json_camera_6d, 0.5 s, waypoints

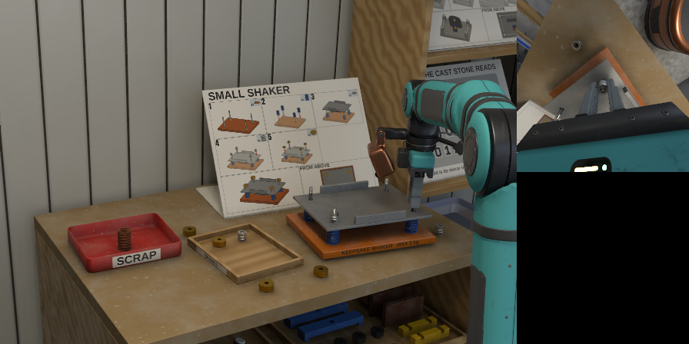R 336 60 1714, -4 93 36, -6 36 -93, 18. Camera 762, 3 -93 -36
{"arm": {"position": [0.336, 0.060, 1.714], "rotation": [0.998, 0.054, -0.041, -0.058, 0.361, -0.931], "gripper": 0.018}}

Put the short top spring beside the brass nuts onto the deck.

{"arm": {"position": [0.336, 0.072, 1.718], "rotation": [0.997, 0.056, -0.049, -0.066, 0.362, -0.930], "gripper": 0.032}}
